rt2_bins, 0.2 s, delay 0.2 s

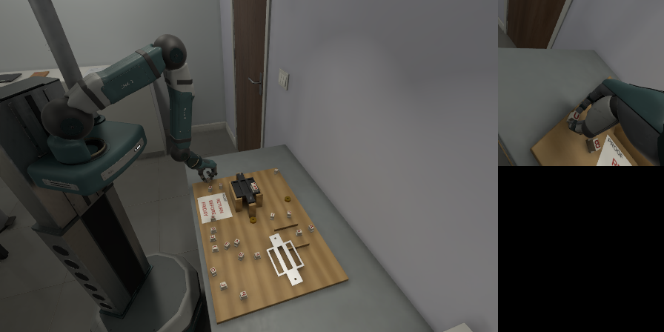R 299 323 38, -4 4 -100, 68 73 0, 8, tips 15 29 124, 16 61 126, 6 44 72. Base. Camera 667 -475 773, -17 77 -61, 98 22 1

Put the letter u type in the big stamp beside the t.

0 130 128 130 128 128 128 255 128 128 128 128 128 128 128 128 128 128 128 128
